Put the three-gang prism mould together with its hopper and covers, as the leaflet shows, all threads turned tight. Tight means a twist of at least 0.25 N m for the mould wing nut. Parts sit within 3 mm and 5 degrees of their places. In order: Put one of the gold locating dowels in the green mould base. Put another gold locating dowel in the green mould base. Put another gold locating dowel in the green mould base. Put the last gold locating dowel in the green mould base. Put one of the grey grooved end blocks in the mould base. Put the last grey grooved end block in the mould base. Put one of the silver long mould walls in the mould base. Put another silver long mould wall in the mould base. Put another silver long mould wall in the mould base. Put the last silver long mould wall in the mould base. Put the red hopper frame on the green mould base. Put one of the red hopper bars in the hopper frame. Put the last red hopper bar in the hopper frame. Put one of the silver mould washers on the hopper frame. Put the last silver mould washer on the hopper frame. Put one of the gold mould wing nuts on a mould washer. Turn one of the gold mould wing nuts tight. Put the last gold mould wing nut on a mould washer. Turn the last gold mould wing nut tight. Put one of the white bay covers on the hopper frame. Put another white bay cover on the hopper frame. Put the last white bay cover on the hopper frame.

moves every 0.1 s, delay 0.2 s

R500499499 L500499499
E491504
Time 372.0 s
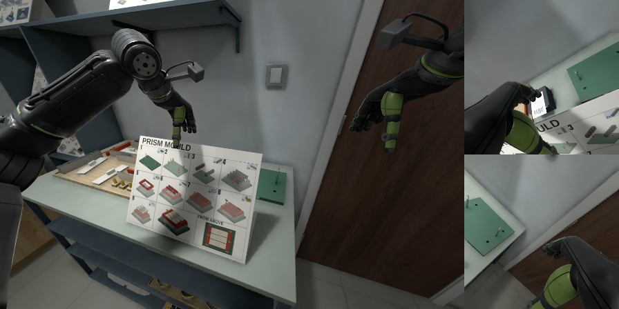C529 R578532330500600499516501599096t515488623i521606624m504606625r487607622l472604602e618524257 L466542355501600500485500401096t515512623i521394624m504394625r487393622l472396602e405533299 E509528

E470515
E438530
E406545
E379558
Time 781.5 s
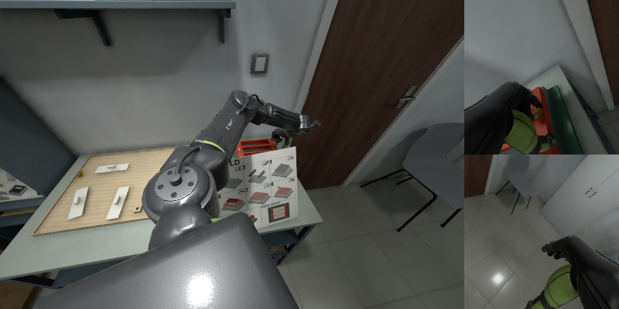C543 R611555173500600500591500542096t515488623i521606624m504606625r487607622l472604602e562552107 L566631404501600500528500404030t515482624i514418625m506456574r490459566l479461560e506553355 E566543

L479499487500501499500i501508500
L476499498500501500500i500509500
L476500510500501501500
L484500519500501501500i499501500
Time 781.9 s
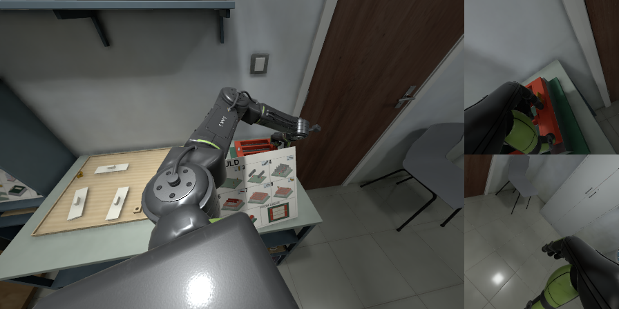C543 R611555173500600500591500542096t515488623i521606624m504606625r487607622l472604602e562552107 L559631399502600501525500403026t515482624i516427625m506456574r490459566l479461560e496552357 E566543

L494500524500501501500i499498500
L506501521i499495500
L516501513500501500500i499492500e522501496
L517500505i499493500
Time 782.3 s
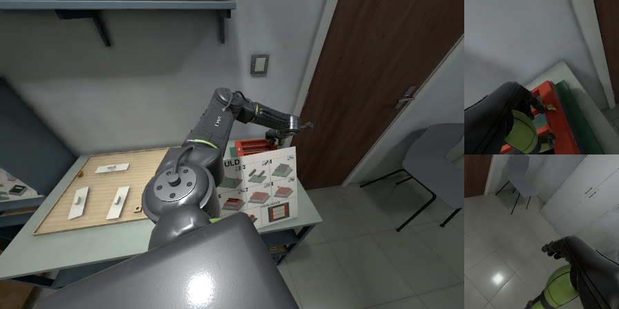C543 R612555173500600500591500542096t515488623i521606624m504606625r487607622l472604602e562552107 L559631407501600500524500403025t515482624i515428625m506456574r490459566l479461560e497553357 E566543

L510499502i500495500
L499500502
L490501506i501500501
L488501507i501502501
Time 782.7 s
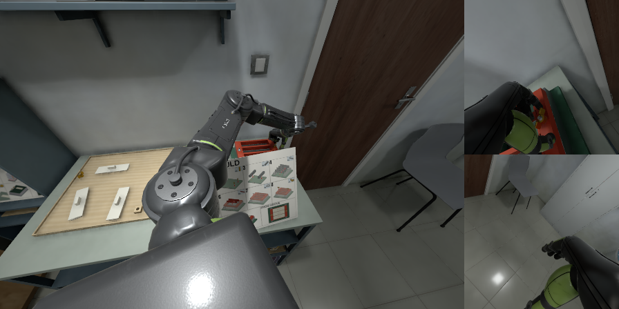C543 R611556173500600500591500542096t515488623i521606624m504606625r487607622l472604602e561552107 L562632409501600500523500403029t515482624i514421625m506456574r490459566l479461560e501554356 E566543

L492500504
hold
Li500501499
hold
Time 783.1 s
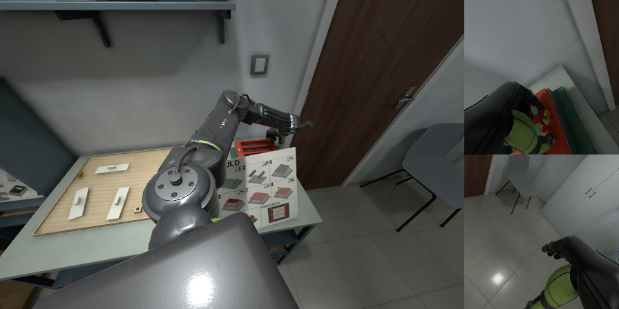C543 R611556173500600500591500542096t515488623i521606624m504606625r487607622l472604602e562552107 L559633411501600500523500403028t515482624i515423626m506456574r490459566l479461560e500554356 E566543

Lt500496501i500505500
L500499500t500496500
L500499500500501500500t500496500i500504500
L500499499t500495500i500506500
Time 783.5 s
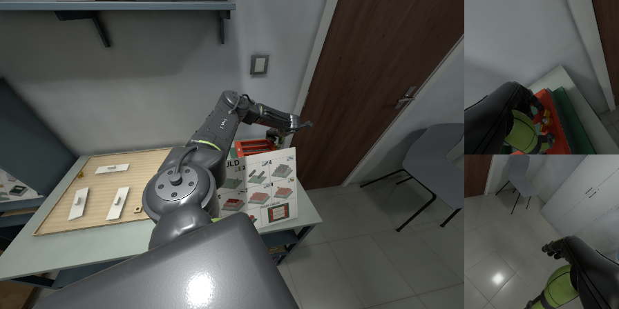C543 R611556173500600500591500542096t515488623i521606624m504606625r487607622l472604602e561552107 L559633411501600500523500403023t515480625i515427626m506456574r490459566l479461560e500554356 E566543

hold
L500499499500501499500t500496500i500505500
Lt500496500i500506500
Lt500495500i500506500
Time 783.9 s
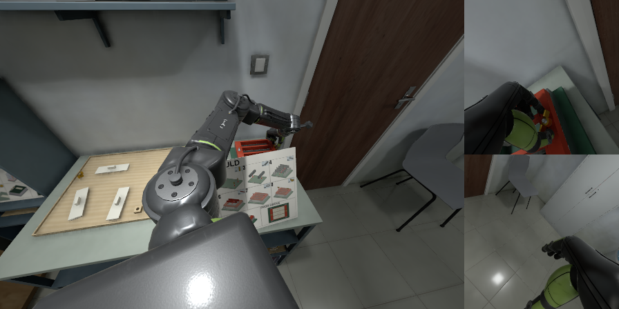C543 R611556173500600500591500542096t515488623i521606624m504606625r487607622l472604602e561552107 L560633410502600500521500402016t515475625i516432626m506456574r490459566l479461560e499554356 E566543

L499499500500505500500t500495500i500506500
L499499500500512500500t500495500i500506500
L499499499500516500500t500496500i501506500
L500499499500518500500t499500500i500503500
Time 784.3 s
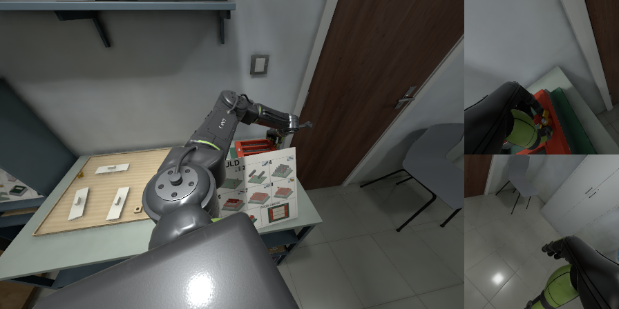C543 R611556173500600500591500542096t515488623i521606624m504606625r487607622l472604602e561552107 L559633411502600500513500401007t515469625i515439626m506456574r490459566l479461560e497554357 E566543

L500499499500519500500t501485495i503518493m500500499r500500499l500500499
L500499499500518500500t502474489i505528487m500500497r500500497l501500497
L500499499500518500500t501480492i504521490
Re500501500 L500498499500519499500i504520492m500500497r500500497l501499497e488497501
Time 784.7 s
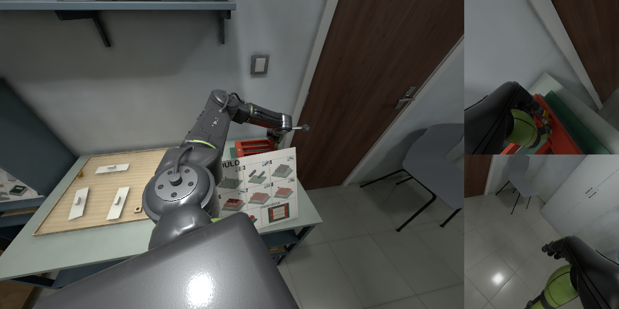C543 R611556173500600500591500542096t515488623i521606624m504606625r487607622l472604602e562552107 L560633411501600500485500401003t516467624i516442625m506456573r490459564l479461558e490554358 E566543

L500498499500519499500t501476491i504524489m500500497r500500497l501500497
L500498499500518500500t502472488i505528486m500500497l500500498
L501498499500518500500t503468485i503532482m500500497r500500497l500500498
L500499499500518500500t504465482i506535479m500500497l500500498
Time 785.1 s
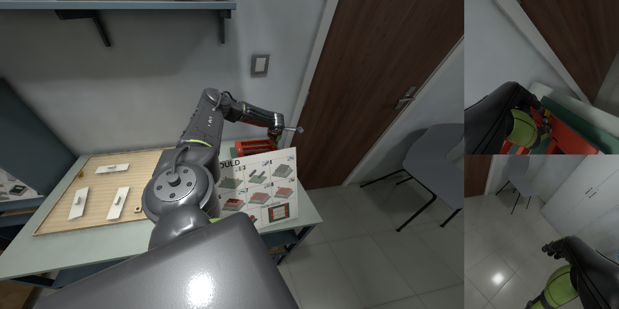C543 R612556173500600500591500542096t515488623i521606624m504606625r487607622l472604602e562552107 L560633411501600500458500409002t516466624i518442625m506456569r490459561l479461555e486553358 E566543

L500499499500518500500t503471487i506529485m500500497r500499497l500499498
L500499499500519500500t501473488i506527486m500500497l500499498
L500499498500519499500t500469485i506531483m500500497r500499498
L500499498500519499500t500465483i508535480r500499499l500499499
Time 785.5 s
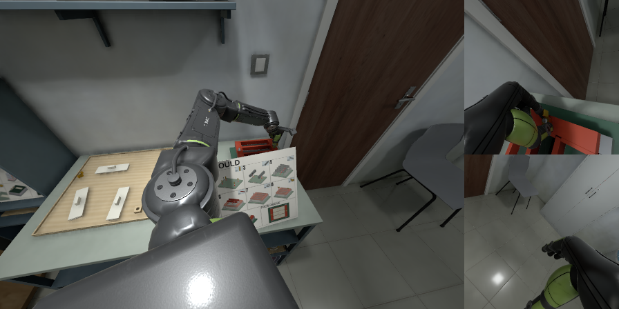C543 R612556173500600500591500542096t515488623i521606624m504606625r487607622l472604602e562552107 L560633411501600500435501424002t519466624i516442625m506456565r490459557l478460552e483554358 E566543

L501499498500519500500t500462479i508538476m500499498
L501499498500519501500t500460478i509540474r499499499l500499499
L501499498500519500500t499459477i509541473
L501499497500519500500
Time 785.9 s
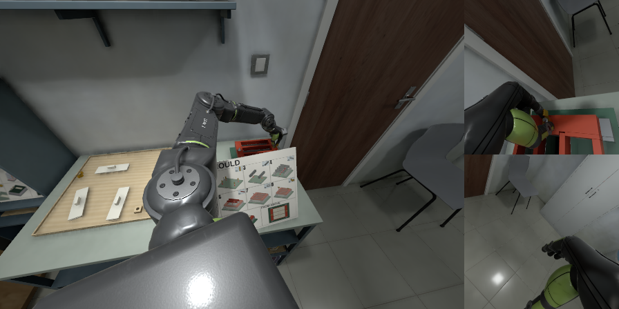C543 R612556173500600500591500542096t515488623i521606624m504606625r487607622l472604602e562552107 L560633411501600500417501444002t521465623i516442625m506455563r490458556l478459551e482556358 E566543

L501499497500519500500
L501499497500519500500t496460478r500499500
L501499496500517500500
L501499496500512500500t494460477i510543472
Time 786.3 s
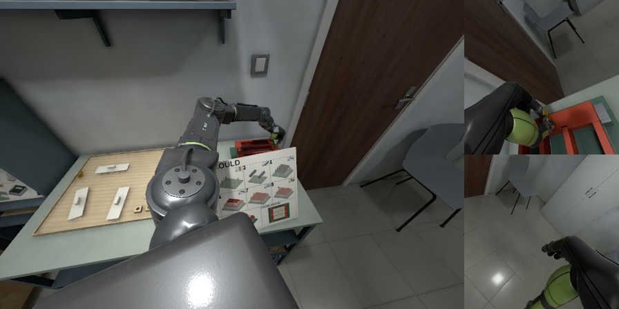C543 R612556173500600500591500542096t515488623i521606624m504606625r487607622l472604602e562552107 L560633411502600500404502471001t524464623i516442625m506455563r490457556l478458551e483560358 E566543

L501499496499509501500
L501499496499508501500t492461478i509543472
L501499496500508500500
L501499496500508500500
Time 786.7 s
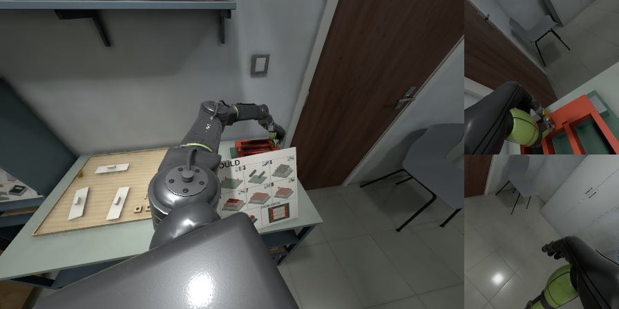C543 R612556173500600500591500542096t515488623i521606624m504606625r487607622l472604602e562552107 L560633411502600500402502481001t524464623i516442625m506455563r490457556l478458551e486563357 E566543

L501499496499506501500
L500498499500498500500t491461478i509544471
hold
hold
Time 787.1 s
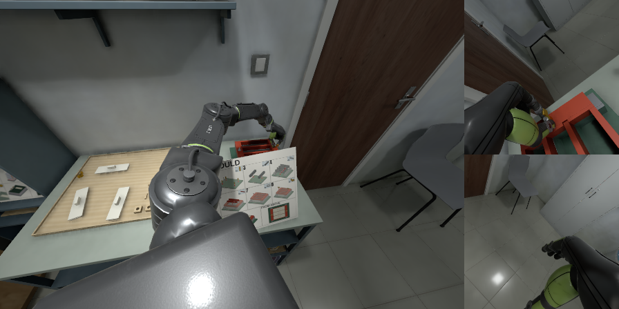C543 R612556173500600500591500542096t515488623i521606624m504606625r487607622l472604602e562552107 L560633412502600500401503485001t524464623i516442625m506455563r490457556l478458551e486563357 E566543

Lt490461478
hold
L500498498500498501500t495477490i505527487
L500498498500491501500t499498499i500503499
L500499497499487501500t500502500i500498500
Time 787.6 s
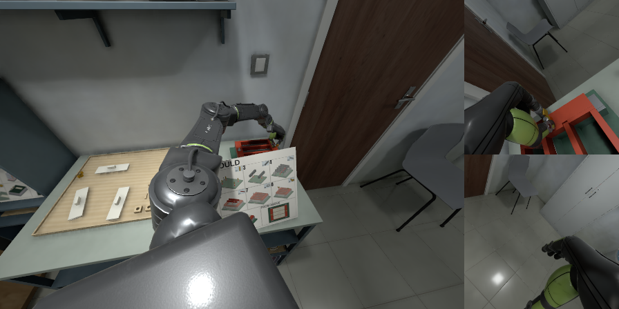C543 R612556173500600500591500542096t515488623i521606624m504606625r487607622l472604602e562552107 L560633412503600501402503483001t523464623i516442625m506455563r490457556l478458551e486563358 E566543

L500499496499485501500t500503500i499496500
L500498496499488500500t499506500i500493500m500500502r500501502l500501501
L500496496500494500500t495506500i499493500m500501505r500502503l500501504
L499494498t494504501i500494500m500503506r500502507l500501503
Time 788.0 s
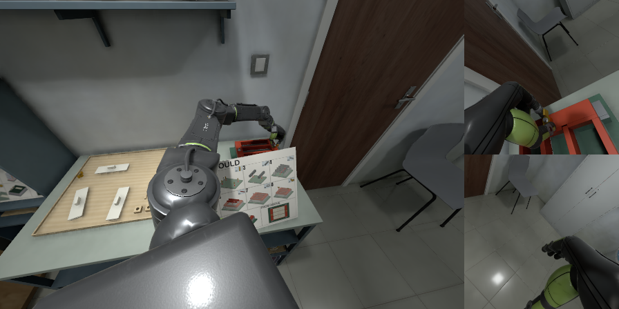C543 R612556173500600500591500542096t515488623i521606624m504606625r487607622l472604602e562552107 L560633411501600500407501464007t523468624i515438625m506455563r490457556l478458551e482560358 E566543

L499488499t495501501i500496500m500500505r500500504l501501505
L499485499t497500500i500499500m500499504r500500503l501500503
L498486499i500502500m500499504r500500502l500499503
L499489500m500500502r500500502l500500502
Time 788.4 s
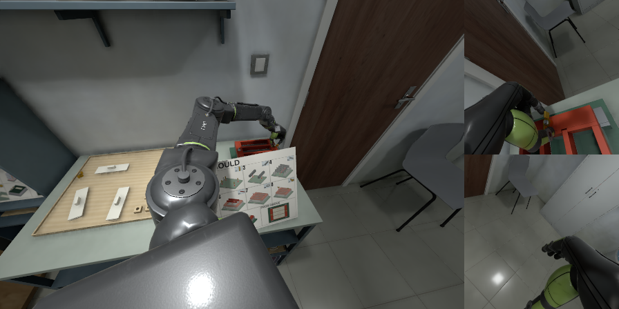C543 R611556173500600500591500542096t515488623i521606624m504606625r487607622l472604602e562552107 L560629410501600500408501461015t517473625i515431625m506456569r490459562l478460556e480558358 E566543

Lt499500500m500500502r500500502
L499498499m500500502
Lr500501501l501501501
Lr500501501
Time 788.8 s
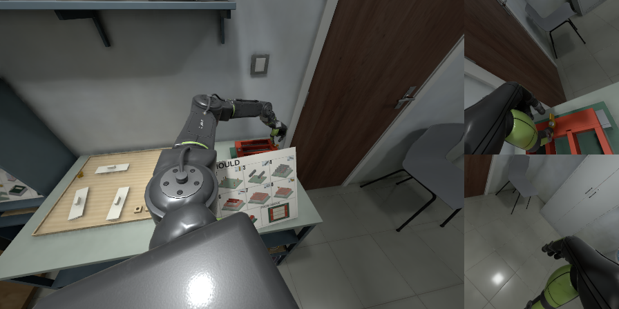C543 R611556173500600500591500542096t515488623i521606624m504606625r487607622l472604602e562552107 L560626410501600500408501461014t515473624i515433625m506456573r490459565l478460558e480557358 E566543

L499495500t500498500i500503500
L499488500t500493499i500507499m500500499r500500499l500500499
L499486499t500499500i500501500m500500501r500500501l500500501
Lt500502500r500500501l500500501
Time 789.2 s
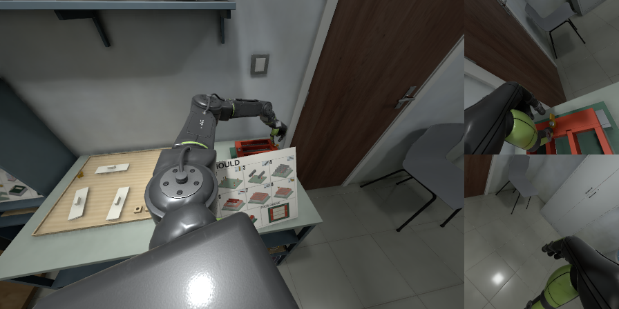C543 R612556173500600500591500542096t515488623i521606624m504606625r487607622l472604602e562552107 L560624411501600500408501461010t515471624i515436625m507456573r490460565l479461559e479557358 E566543

L500497499
hold
hold
B499500503
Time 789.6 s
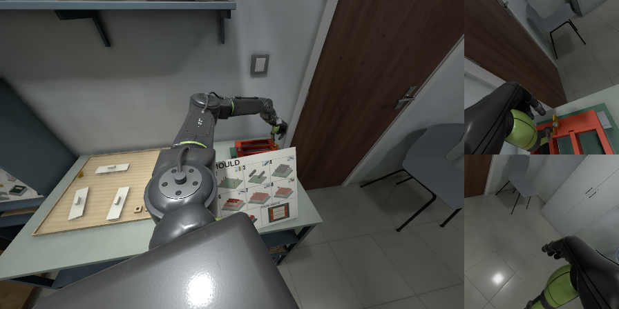C543 R612556173500600500591500542096t515488623i521606624m504606625r487607622l472604602e562552107 L560622410501600500408501461012t515472624i515435625m507456574r490460566l478461560e479556358 E566543

B494502514
B487504530
B481505545
B476505557
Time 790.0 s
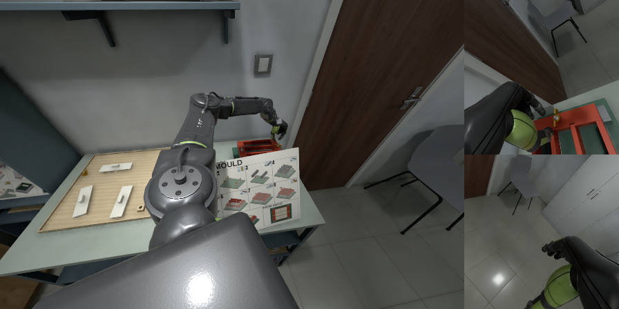C543 R611556173499600500591501542096t515488623i521606624m504606625r487607622l472604602e559552106 L559622410501600500408501461012t515472624i515435625m507456575r490460566l478461560e480556358 E566543

B473506564
B471507567
B472506565
B475505559
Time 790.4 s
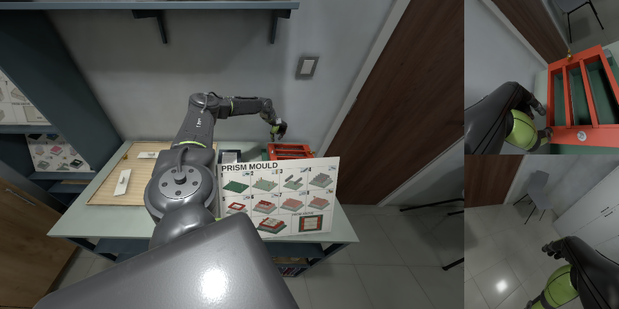C543 R611555173500600500591500542096t515488623i521606624m504606625r487607622l472604602e562552107 L560622410501600500408501461012t515472624i515435625m507456575r490460566l478461560e479556358 E566543

B480505549
B486504535
B492502519
B497502509
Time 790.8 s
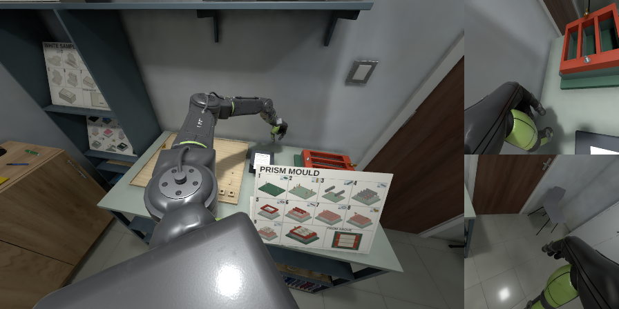C543 R612555173500600500591500542096t515488623i521606624m504606625r487607622l472604602e563552107 L560622410502600500408501461012t515473624i515435625m507456575r490460566l478461560e480556358 E566543

B496505515
B492511531
B488517546
B485521557
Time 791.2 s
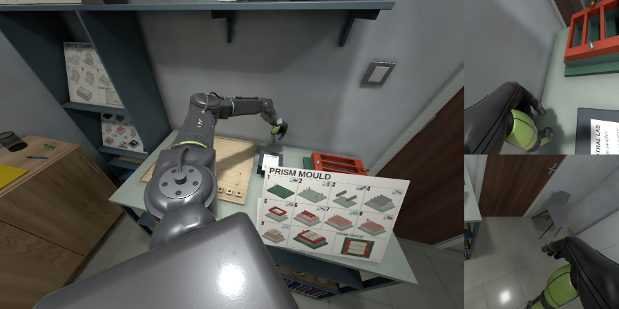C543 R611557173499600500591501542096t515488623i521606624m504606625r487607622l472604602e560552108 L559622411501600500408501461012t515473624i515435625m507456575r490460566l478461560e477556359 E566543

B482523564
B481524567
B482523565
B484520559
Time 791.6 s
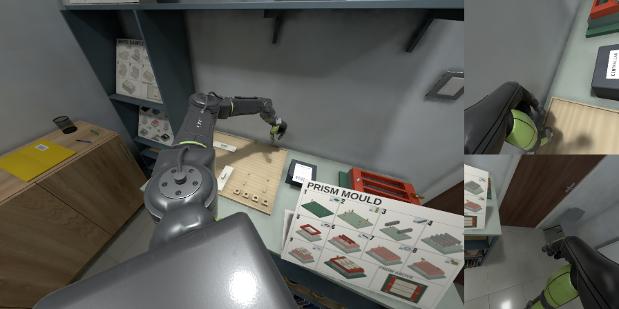C543 R611555173500600500591500542096t515488623i521606624m504606625r487607622l472604602e562552106 L559622410501600500408501461012t515473624i515435625m507456575r490460566l478461560e479556357 E566543

B488516547
B492511533
B496506517
hold
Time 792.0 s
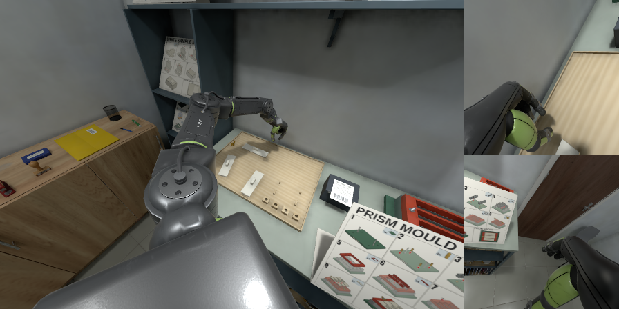C543 R612555172500600500591500542096t515488623i521606624m504606625r487607622l472604602e563552106 L560622410502600500408501461012t515473624i515435625m507456575r490460566l478461560e480556357 E566543

hold
hold
hold
hold
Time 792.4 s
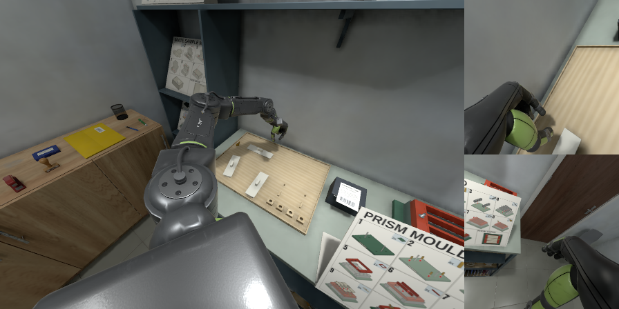C543 R612556173500600500591500541096t515488623i521606624m504606625r487607622l472604602e561552107 L560622410501600500408501461012t515473624i515435625m507456575r490460566l478461560e479556358 E566543

hold
hold
hold
L499498499500499500500
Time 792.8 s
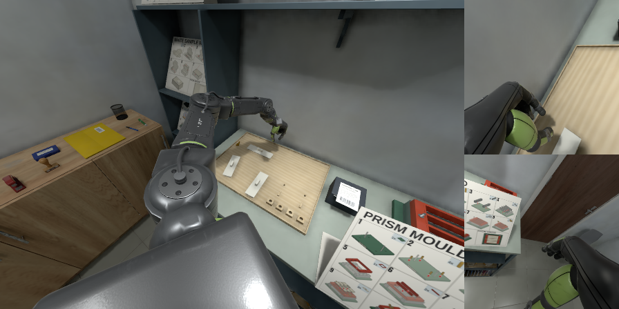C543 R611556173500600500591500542096t515488623i521606624m504606625r487607622l472604602e562552107 L560622410501600500408501461012t515473624i515435625m507456575r490460566l478461560e479556358 E566543

L495499501500496500500
L490500504500492500500
L485500506500488500500
L480501508501485500500
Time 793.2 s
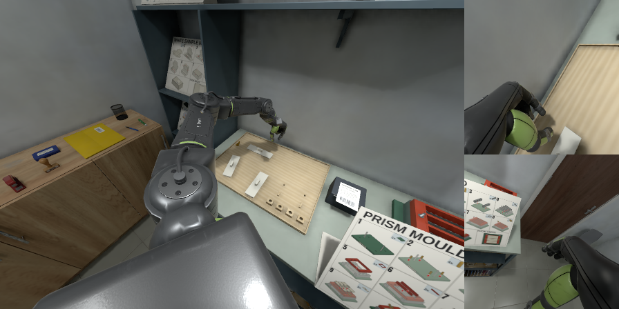C543 R611556173500600500591500542096t515488623i521606624m504606625r487607622l472604602e562552107 L557623412501600500412501453012t515473624i515435625m507456575r490460566l478461560e477556358 E566543

L479501509501483500500
L479501509500483500500
L480501509500483500500
L479502510500482500500
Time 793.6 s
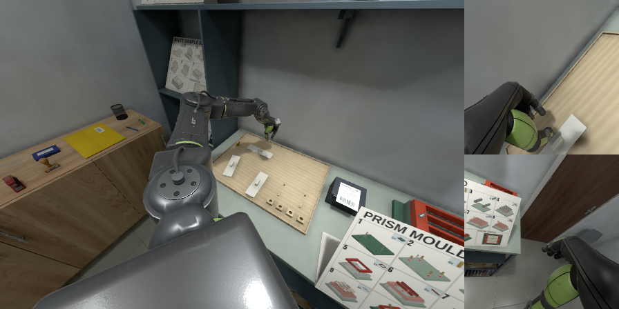C543 R612556173500600500591500542096t515488623i521606624m504606625r487607622l472604602e562552107 L549623416501600500424501435012t515473624i515435625m507456575r490460566l478461560e471555357 E566543

L479502510500482500500
R499499499 L479502509500482500500
L480503509500482500500
L479503509501482500500
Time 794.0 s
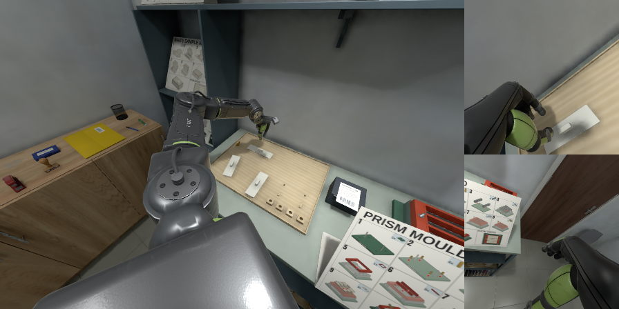C543 R611556173500600500591500542096t515488623i521606624m504606625r487607622l472604602e562552107 L539625421501600500447501415012t515473624i515435625m507456575r490460566l478461560e467555357 E566543

L479503509501483500500
L480504509500483500500
L480504509500482500500
L480504509500482501500
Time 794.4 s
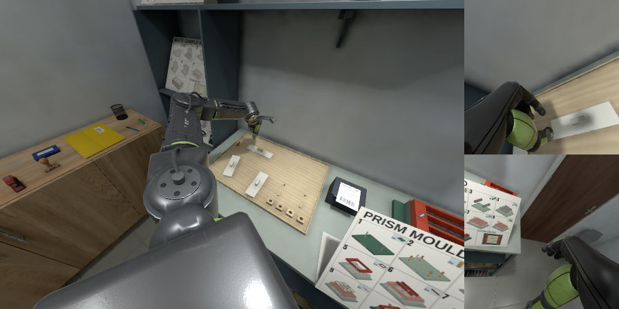C543 R611556173500600500591500542096t515488623i521606624m504606625r487607622l472604602e562552107 L530627425501600500472501404012t515473624i515435625m507456575r490460566l478461560e466555356 E566543

L479505509500483501500
L480506509500483500500
L480506509500482500500
L480507509500483500500
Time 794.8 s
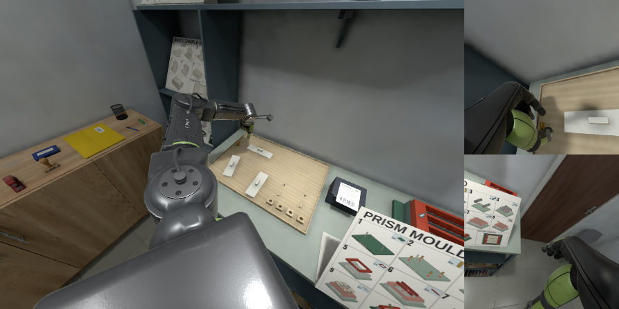C543 R611556173500600500591500542096t515488623i521606624m504606625r487607622l472604602e562552107 L522630429500600500495500400012t515473624i515435625m507456575r490460566l478461560e466556356 E566543

L480507509500483500500e509499503
L480508509500483500500
L482511509501484500500
L483518507501486501500
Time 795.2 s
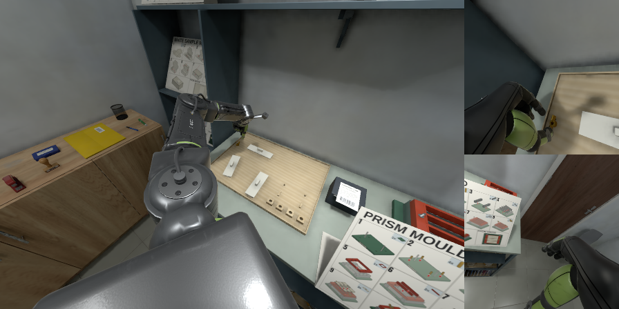C543 R611556173500600500591500542096t515488623i521606624m504606625r487607622l472604602e562552107 L514634433501600500522500402012t515473624i515435625m507456575r490460566l478461560e470556357 E566543

L489519504500491501500
L495517501500496500500
L499510500
L500502499
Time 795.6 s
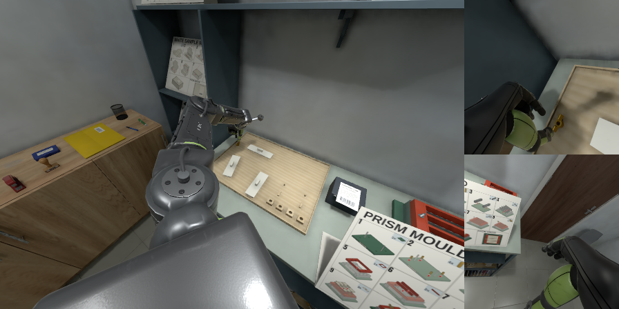C543 R611556173500600500591500542096t515488623i521606624m504606625r487607622l472604602e562552107 L509643436500600500536500407012t515473624i515435625m507456575r490460566l478461560e475560357 E566543

hold
hold
hold
hold
L501501500500503500500
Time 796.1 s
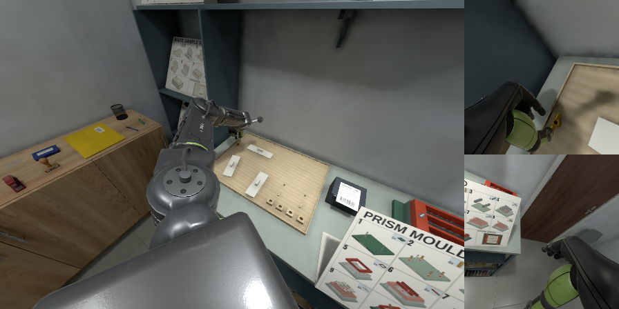C543 R611556173500600500591500542096t515488623i521606624m504606625r487607622l472604602e562552107 L509643436500600500536500407012t515473624i515435625m507456575r490460566l478461560e476560358 E566543

L502504501500506499500
L502509501500507499500
L501513500500506499500
L500515500
